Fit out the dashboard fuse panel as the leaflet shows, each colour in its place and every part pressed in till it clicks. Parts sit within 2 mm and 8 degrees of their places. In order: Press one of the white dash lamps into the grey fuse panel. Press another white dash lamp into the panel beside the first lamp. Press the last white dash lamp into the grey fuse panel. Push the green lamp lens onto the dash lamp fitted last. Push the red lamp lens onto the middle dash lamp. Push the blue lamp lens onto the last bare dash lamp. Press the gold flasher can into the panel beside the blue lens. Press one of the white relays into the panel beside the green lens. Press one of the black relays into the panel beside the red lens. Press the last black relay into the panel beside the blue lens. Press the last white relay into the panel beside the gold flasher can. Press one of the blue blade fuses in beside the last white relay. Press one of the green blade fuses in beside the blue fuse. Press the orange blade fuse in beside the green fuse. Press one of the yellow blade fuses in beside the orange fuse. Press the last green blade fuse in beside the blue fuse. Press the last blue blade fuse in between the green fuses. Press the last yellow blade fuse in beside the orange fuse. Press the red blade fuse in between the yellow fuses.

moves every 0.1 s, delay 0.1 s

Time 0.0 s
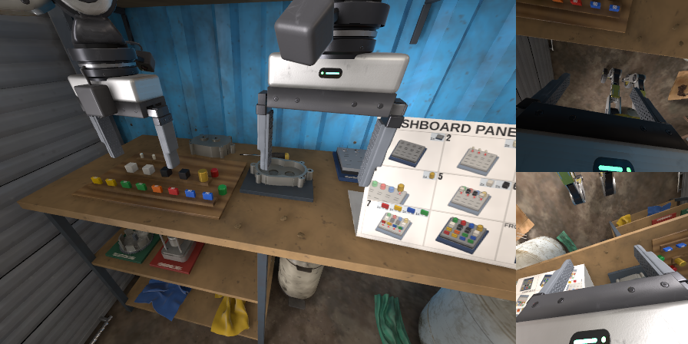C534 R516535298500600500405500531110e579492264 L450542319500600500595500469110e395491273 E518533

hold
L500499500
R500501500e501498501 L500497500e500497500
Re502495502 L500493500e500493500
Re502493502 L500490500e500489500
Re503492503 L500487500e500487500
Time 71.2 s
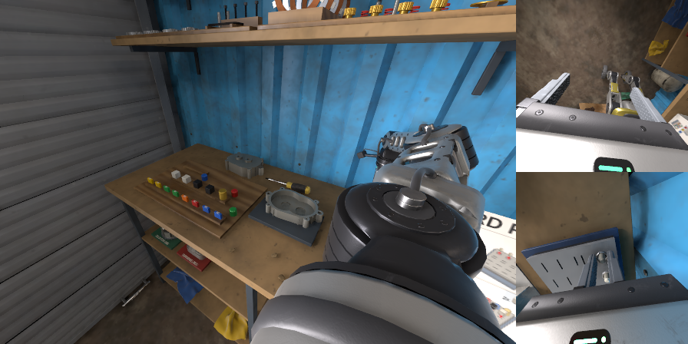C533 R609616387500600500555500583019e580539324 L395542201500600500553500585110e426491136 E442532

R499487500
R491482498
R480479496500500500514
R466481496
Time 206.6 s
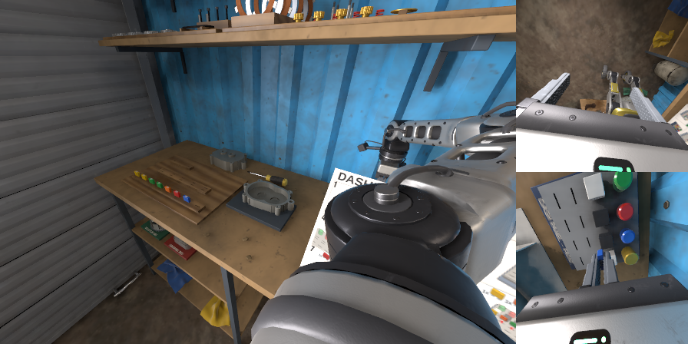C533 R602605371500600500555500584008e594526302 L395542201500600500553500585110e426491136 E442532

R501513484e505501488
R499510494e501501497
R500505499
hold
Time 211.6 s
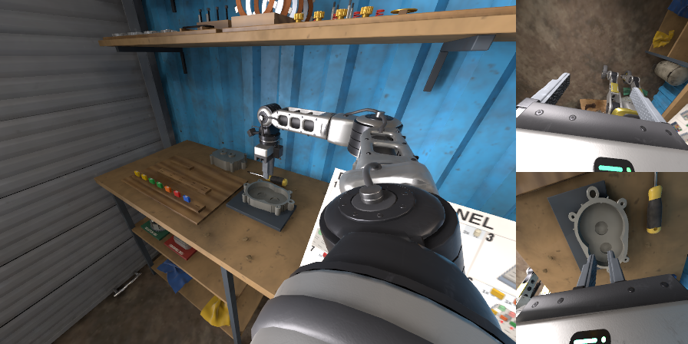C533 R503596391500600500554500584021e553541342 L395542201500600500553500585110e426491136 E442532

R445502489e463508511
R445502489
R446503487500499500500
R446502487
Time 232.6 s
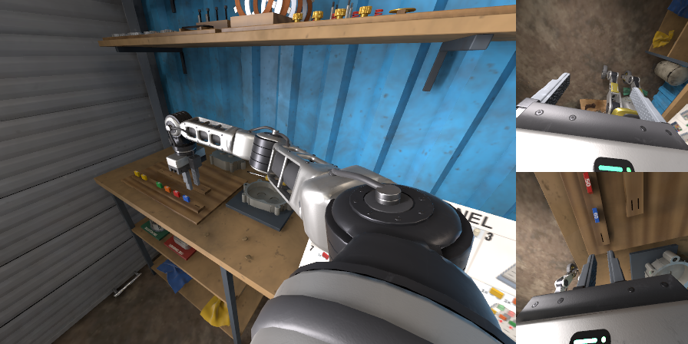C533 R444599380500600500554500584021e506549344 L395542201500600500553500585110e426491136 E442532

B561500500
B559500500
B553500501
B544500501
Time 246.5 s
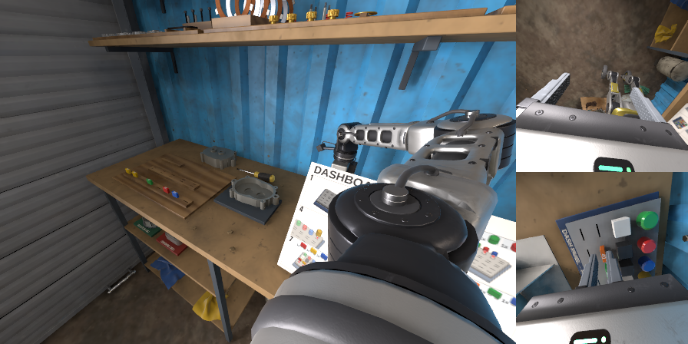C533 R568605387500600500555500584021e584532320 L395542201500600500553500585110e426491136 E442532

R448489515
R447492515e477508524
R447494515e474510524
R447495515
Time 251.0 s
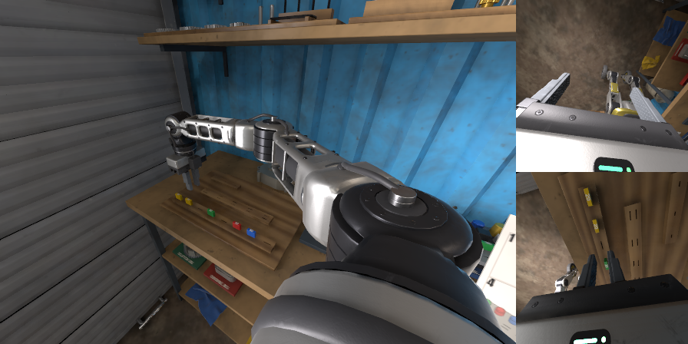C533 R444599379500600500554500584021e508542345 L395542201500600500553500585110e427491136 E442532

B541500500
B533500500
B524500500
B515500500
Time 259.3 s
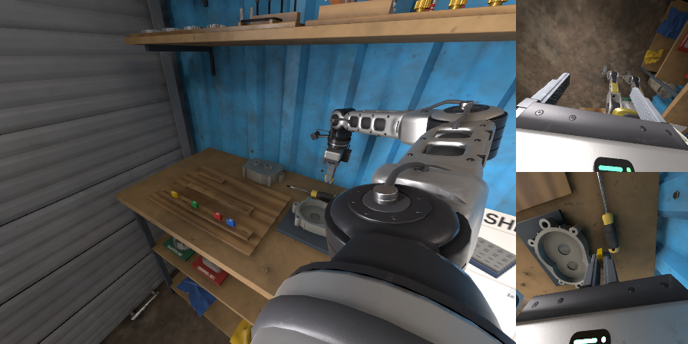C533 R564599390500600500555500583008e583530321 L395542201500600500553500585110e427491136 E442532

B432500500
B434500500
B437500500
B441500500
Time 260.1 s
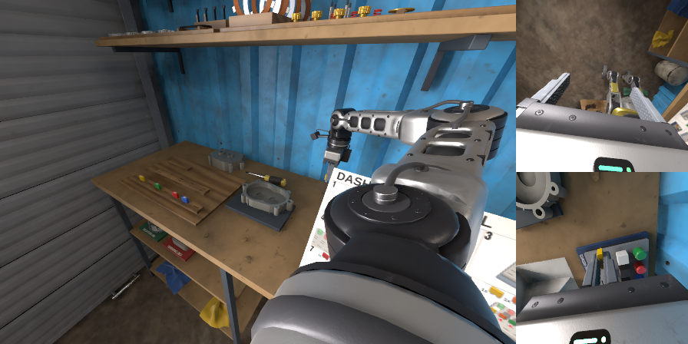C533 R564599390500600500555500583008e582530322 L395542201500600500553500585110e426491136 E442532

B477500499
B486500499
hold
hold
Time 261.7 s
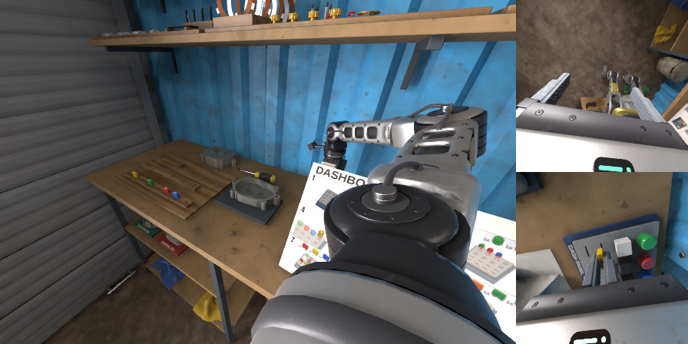C533 R563609390500600500554500584008e580531324 L395542201500600500553500585110e427491136 E442532

R500501500
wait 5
R499500500
hold
hold
hold
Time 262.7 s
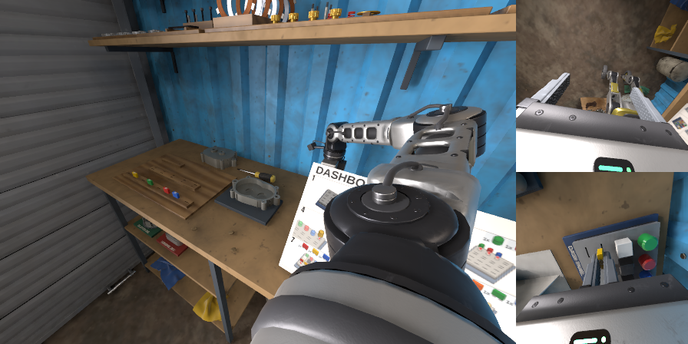C533 R563609390500600500554500584008e580531324 L395542201500600500553500585110e427491136 E442532

R501506500
R501512500
R501511501
R500508501
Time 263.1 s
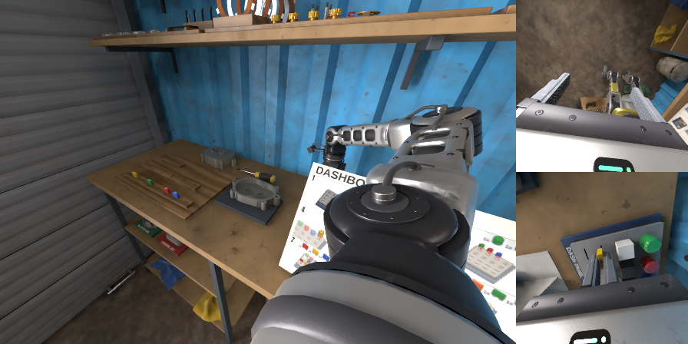C533 R563612390500600500554500584008e580532325 L395542201500600500553500585110e426491136 E442532

R500509500
R500510500
R500512500
R500513500
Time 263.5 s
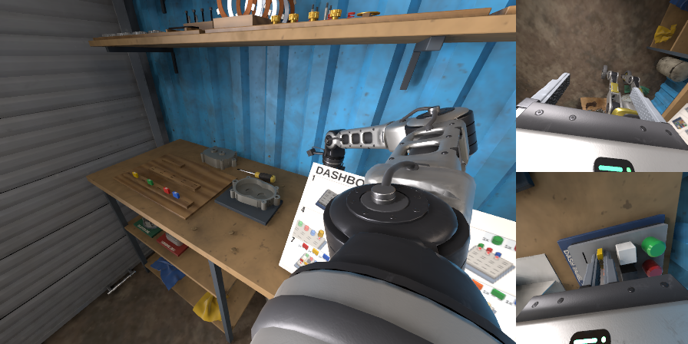C533 R563615391500600500555500584008e579532326 L395542201500600500553500585110e427491137 E442532

hold
hold
R500504500
R500500500
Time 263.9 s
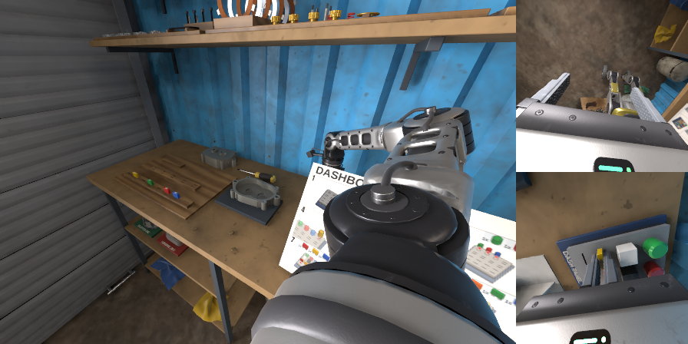C533 R563616391500600500555500584008e578533327 L395542201500600500553500585110e427491137 E442532

R500499499
hold
hold
R500499500500500500510
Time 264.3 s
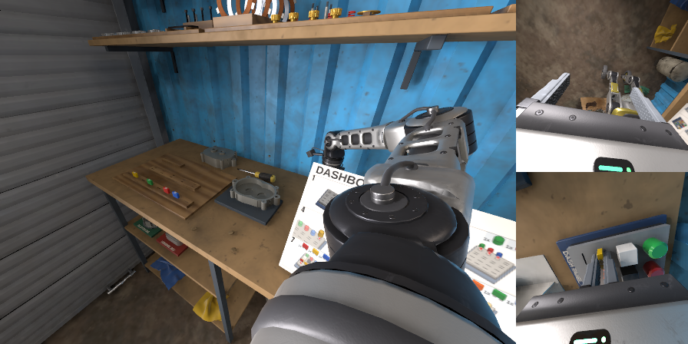C533 R563616391500600500554500584008e578532326 L395542201500600500553500585110e427491136 E442532

R500499500500500500508
hold
R500499500
R500496500
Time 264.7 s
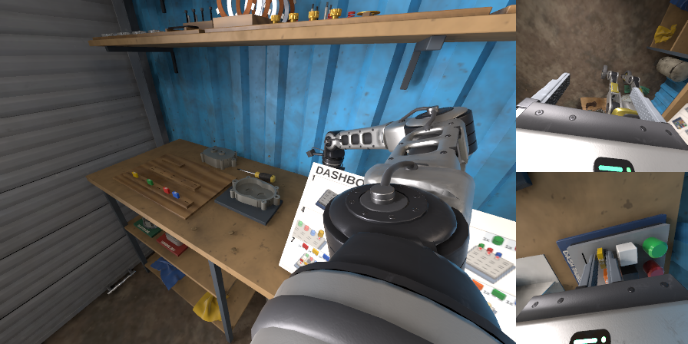C533 R563616391500600500554500584016e578532326 L395542201500600500553500585110e427491136 E442532

R500491500
R498482500
R494472501e505499495
R483470503500500500505
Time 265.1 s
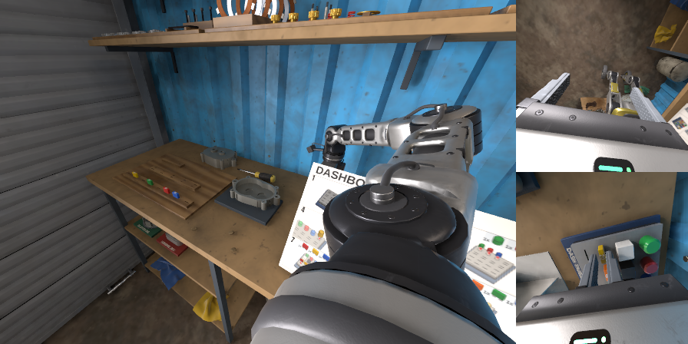C533 R562608391500600500554500584016e580531324 L395542201500600500553500585110e426491136 E442532

R466477507
R454485509
R449490510
R449493509
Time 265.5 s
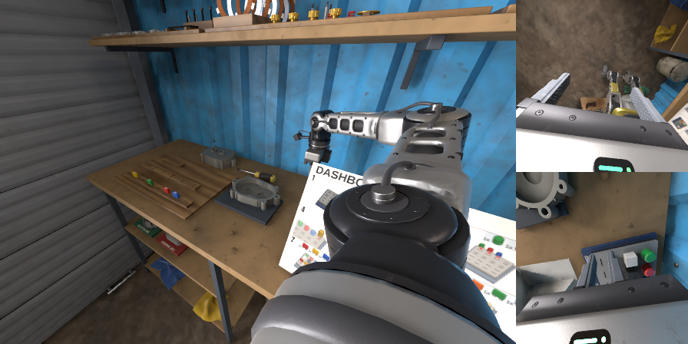C533 R544600394500600500554500584021e574533330 L395542201500600500553500585110e427491136 E442532

R449495508
R449496508
R449497507
R448498504
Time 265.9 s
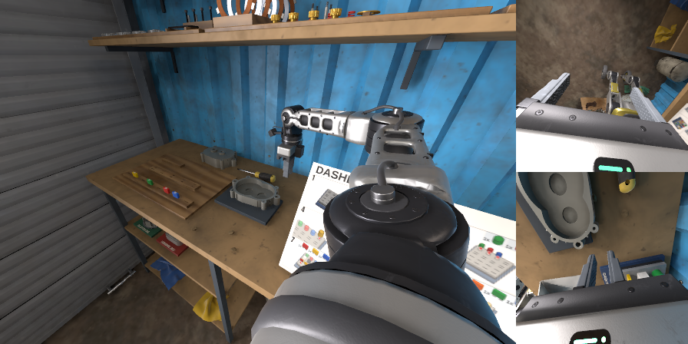C533 R522598398500600500554500584021e562537338 L395542201500600500553500585110e427491136 E442532

R448498500
R449499497500499500500
R449499494e468504512
R449500491e468501510
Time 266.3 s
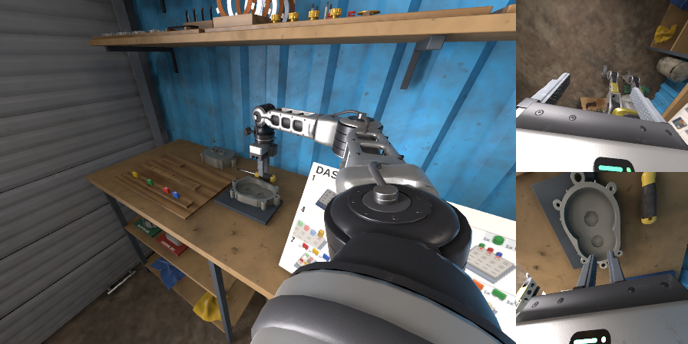C533 R502597397500600500554500584021e552540343 L395542201500600500553500585110e427491136 E442532

R449500489
R450500487
R451500486
R451501485
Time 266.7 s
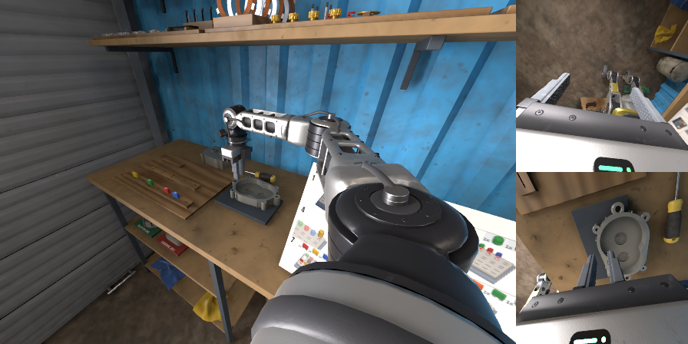C533 R480597392500600500554500584021e537541347 L395542201500600500553500585110e427491136 E442532

R451501484
R451501483
R451501483
R457502485
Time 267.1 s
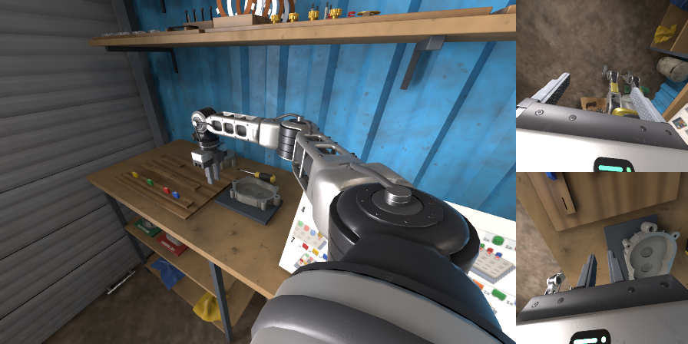C533 R458598385500600500554500584021e521543347 L395542201500600500553500585110e427491136 E442532

R466502489
R476501493
R484500495
R490500497
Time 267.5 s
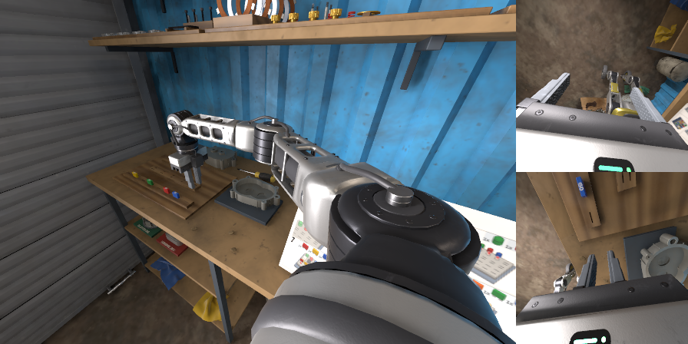C533 R444598381500600500554500584021e506543344 L395542201500600500553500585110e427491136 E442532

hold
hold
hold
B504500500
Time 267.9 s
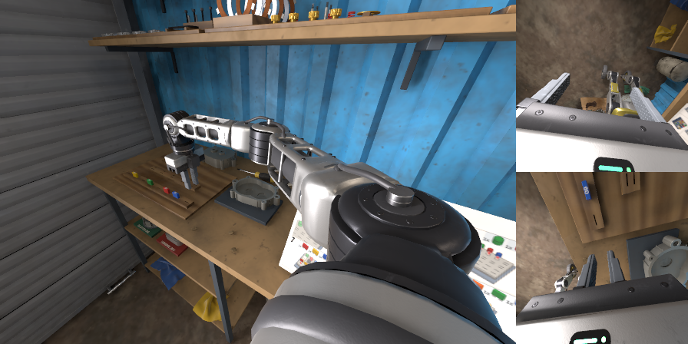C533 R443598380500600500554500584021e505543344 L395542201500600500553500585110e426491136 E442532

B512500500
R499501500 B524500500
B536500501
B547500501
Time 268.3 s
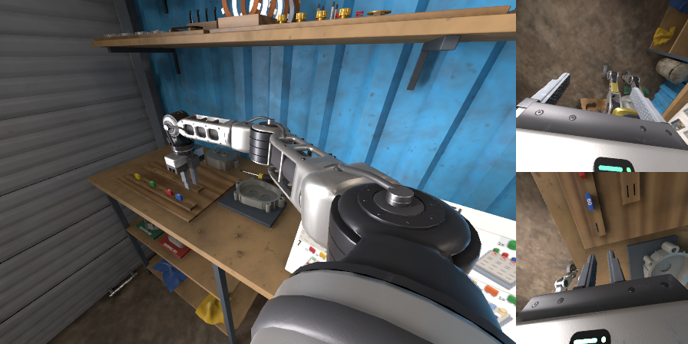C533 R442598380500600500554500584021e505543344 L395542201500600500553500585110e426491136 E442532

B555500501
B561500501
B563500501
B563500501
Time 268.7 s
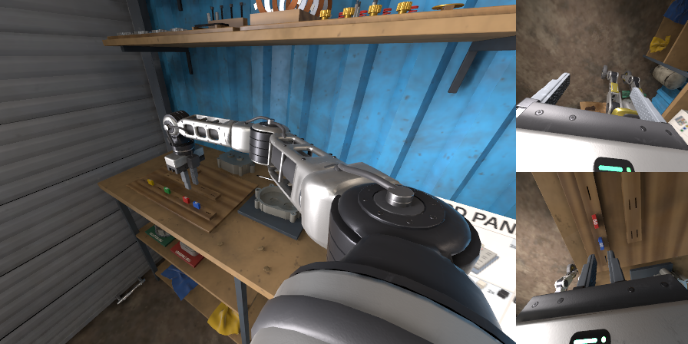C533 R443599380500600500554500584021e505543344 L395542201500600500553500585110e427491136 E442532

B560500501
B555500501
B547500501
B538500501
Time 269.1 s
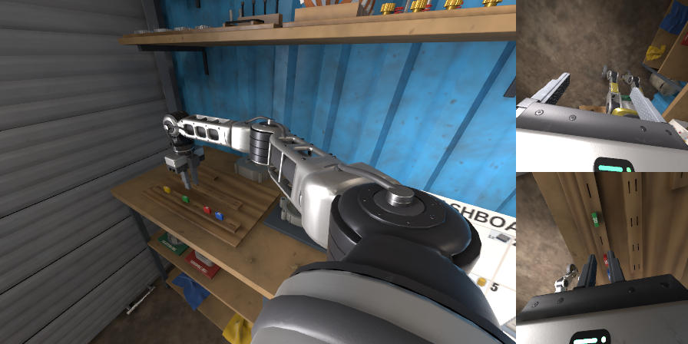C533 R443599380500600500554500584021e506543344 L395542201500600500553500585110e427491136 E442532

B526500501
B514500500
hold
hold
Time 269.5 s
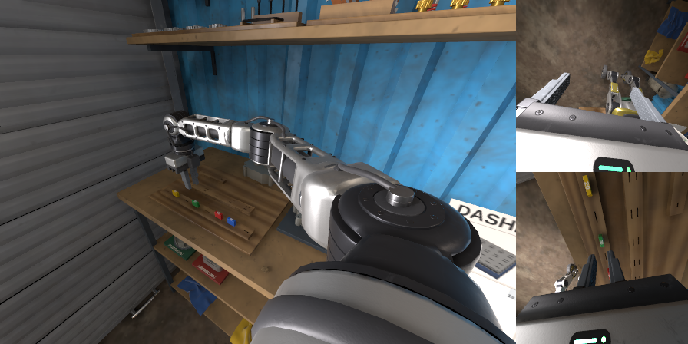C533 R443599380500600500554500584021e506543344 L395542201500600500553500585110e427491136 E442532

hold
hold
hold
hold
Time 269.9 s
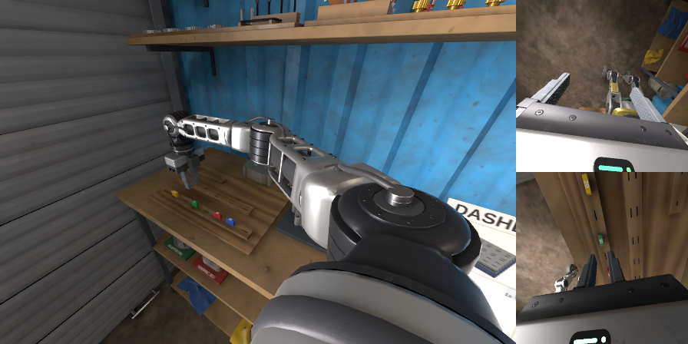C533 R443599380500600500554500584021e505543344 L395542201500600500553500585110e427491136 E442532

hold
R499506500
R497513501
R496524501
R497531501
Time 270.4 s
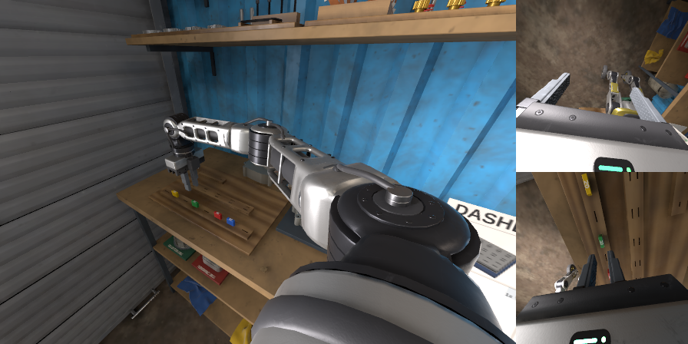C533 R442602381500600500554500584021e503546343 L395542201500600500553500585110e426491136 E442532

R498528501
R499519501
R500511500
R500505500
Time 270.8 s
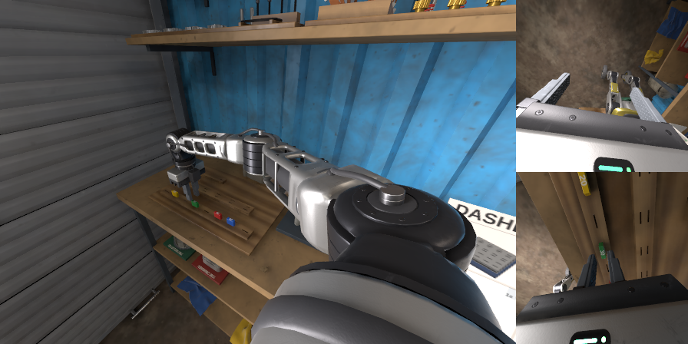C533 R441612381500600500554500584021e501549342 L395542201500600500553500585110e427491136 E442532

R500501500
hold
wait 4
R501500500
hold
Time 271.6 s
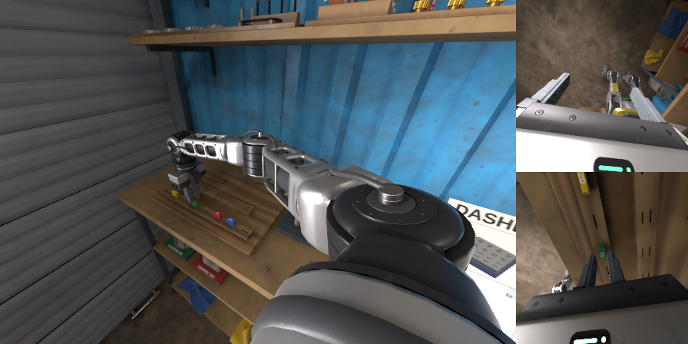C533 R441614381500600500554500584021e502550342 L395542201500600500553500585110e426491136 E442532

hold
hold
R500507500
R500513500
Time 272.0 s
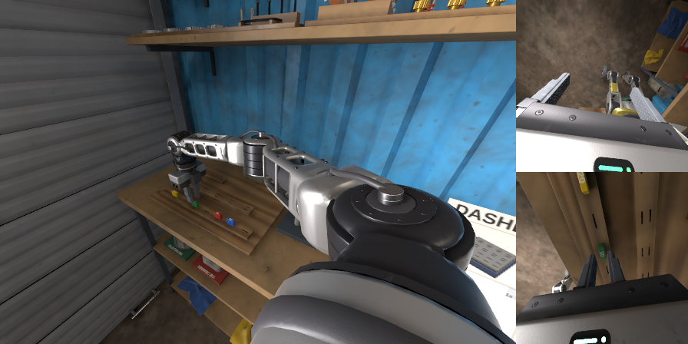C533 R441614381500600500554500584021e502550342 L395542201500600500553500585110e426491136 E442532

R500516499
R500515500
R500510500
R501505500
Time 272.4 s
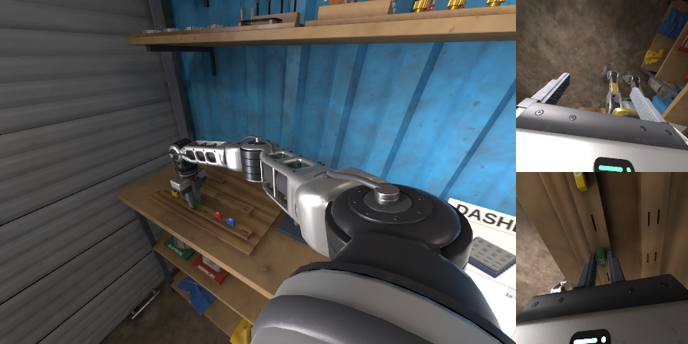C533 R442621381500600500554500584021e500553341 L395542201500600500553500585110e427491136 E442532

hold
hold
R499499500500500500479
hold
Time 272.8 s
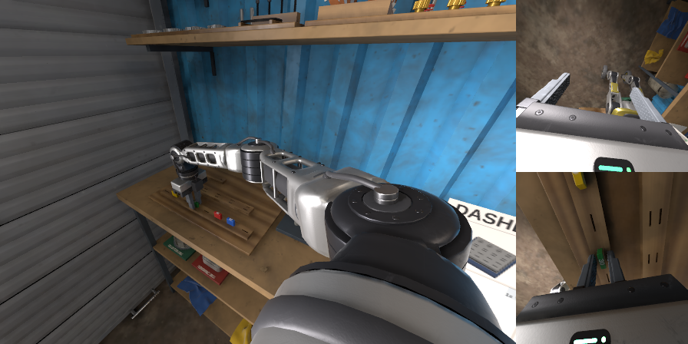C533 R442621381500600500554500584008e500553341 L395542201500600500553500585110e426491136 E442532

R500500500
hold
R500499500
R500493500
R502487500
R513481501
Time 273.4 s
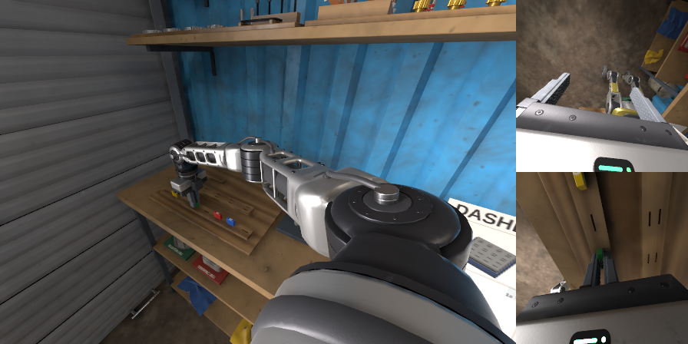C533 R442619381500600500554500584008e502552342 L395542201500600500553500585110e427491136 E442532

R526478502
R539479502
R547482502
R551486502
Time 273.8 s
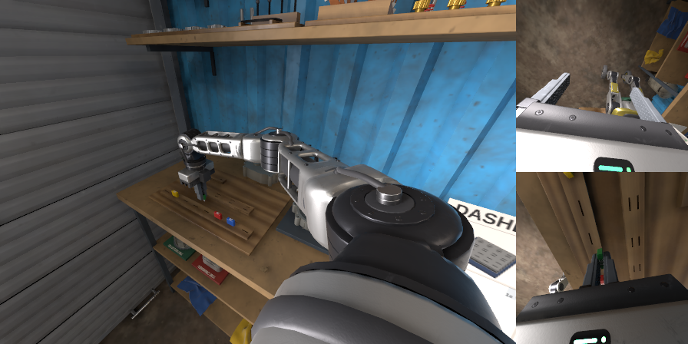C533 R455610382500600501554499584008e520547347 L395542201500600500553500585110e427491136 E442532

R552488502
R552489502
R552490502
R552492503
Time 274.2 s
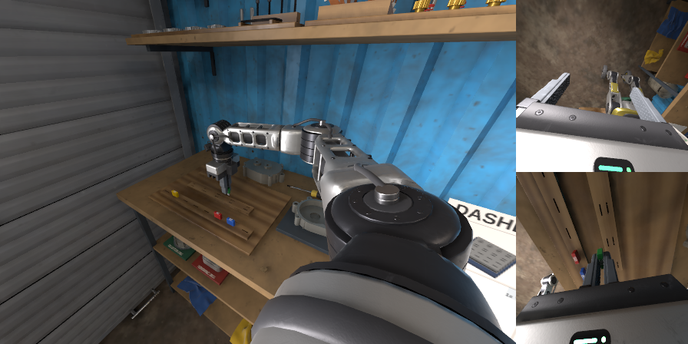C533 R477605382500600501554500584008e542543346 L395542201500600500553500585110e426491136 E442532

R552492503
R552492502
R552493503
R552494503
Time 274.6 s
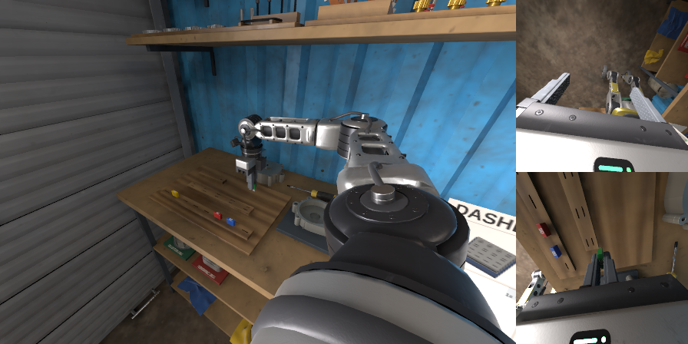C533 R500601383500600500554500584008e560538339 L395542201500600500553500585110e426491136 E442532

R552494503
R553494503
R553495502
R553496502e525491479
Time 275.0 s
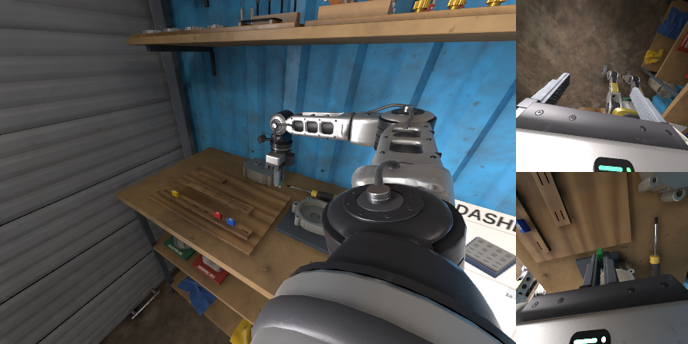C533 R523599385500600500554500584008e573532331 L395542201500600500553500585110e426491136 E442532

R552496503e521494481
R552496503e519494481
R553497503e516495483
R553498503
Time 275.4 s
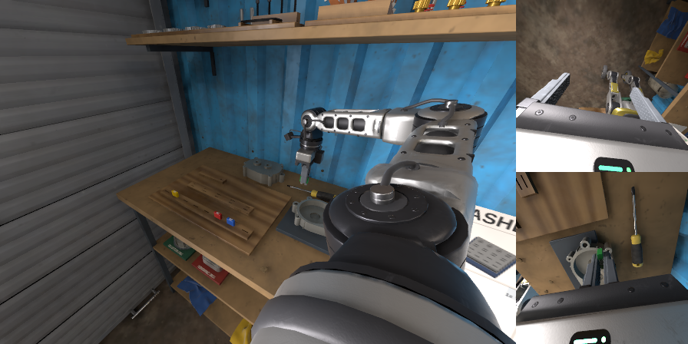C533 R546597385500600500554500584008e582529322 L395542201500600500553500585110e426491136 E442532

R552498503
R553499502
R551500502
R541502502
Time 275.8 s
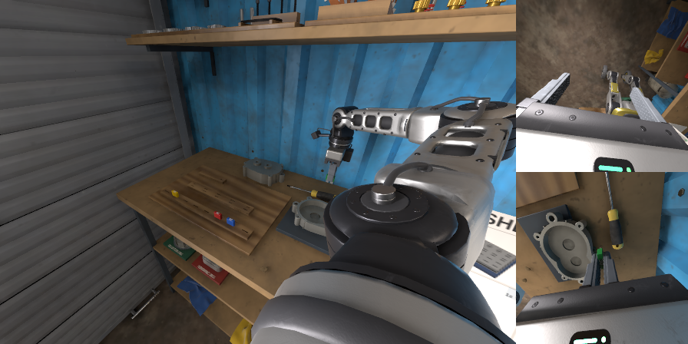C533 R567596386500600500554500584008e585528318 L395542201500600500553500585110e427491136 E442532

R530503502
R520504502
R513505501500501499500
R506504500
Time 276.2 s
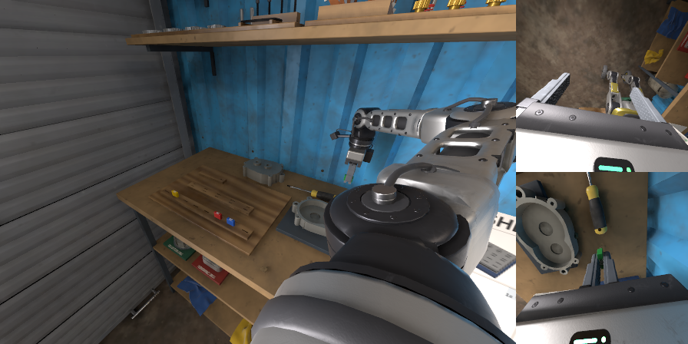C533 R582598387500600500554500584008e586528317 L395542201500600500553500585110e427491136 E442532

hold
hold
hold
B497500500
B488500500
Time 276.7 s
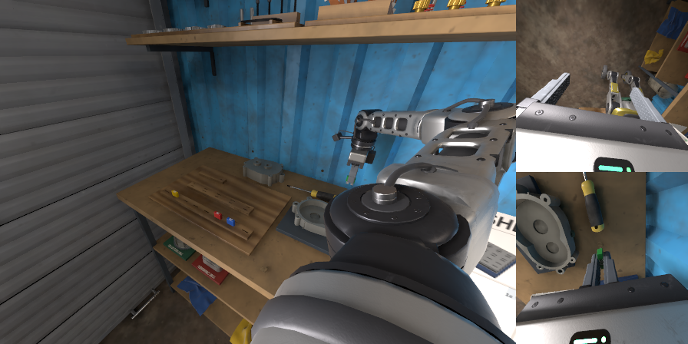C533 R583599387501600500554500584008e586528317 L395542201500600500553500585110e427491136 E442532

R500500500500500501500 B476500500
B464500499
B454500499
B446500499
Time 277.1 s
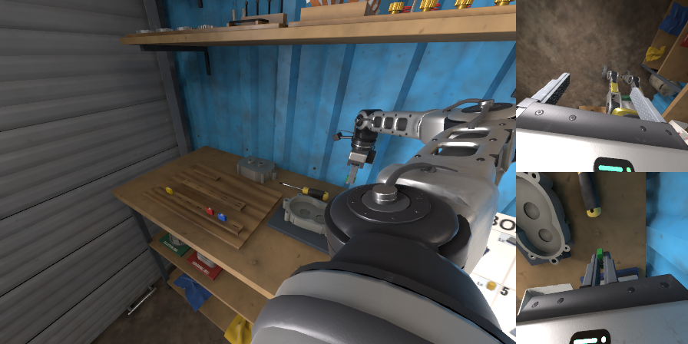C533 R583599387500600500554500584008e586528317 L395542201500600500553500585110e427491136 E442532

B441500500
B437500500
B436500499
B438500499
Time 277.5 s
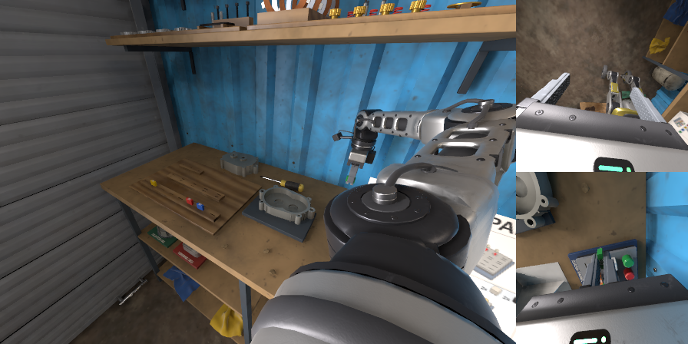C533 R583599387500600500554500584008e586528317 L395542201500600500553500585110e426491136 E442532

B443500499
B449500499
B457500500
B468500500
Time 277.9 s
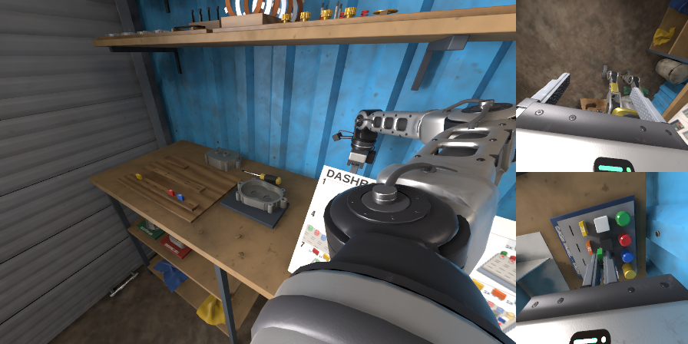C533 R582599387500600500554500584008e584528318 L395542201500600500553500585110e424491138 E442532

B480500500
B491500500
hold
hold
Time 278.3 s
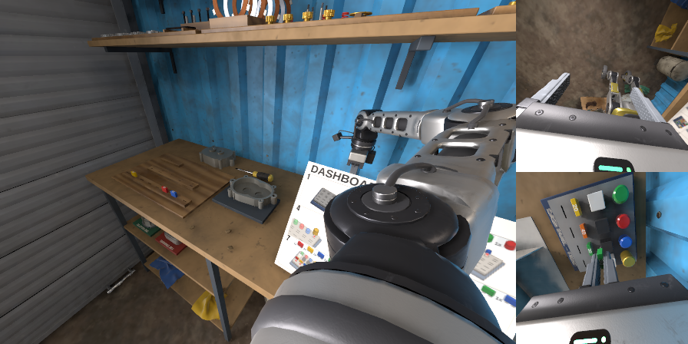C533 R582599387500600500554500584008e586528317 L395542201500600500553500585110e426491136 E442532

hold
hold
hold
R501501494
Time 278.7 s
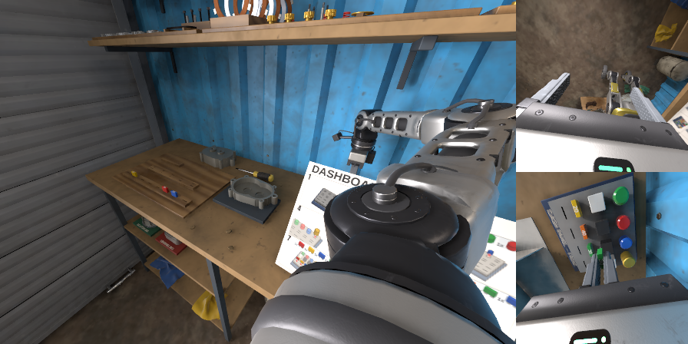C533 R582599387500600500554500584008e586528317 L395542201500600500553500585110e426491136 E442532

R501503486
R503506475
R504508466
R505512462
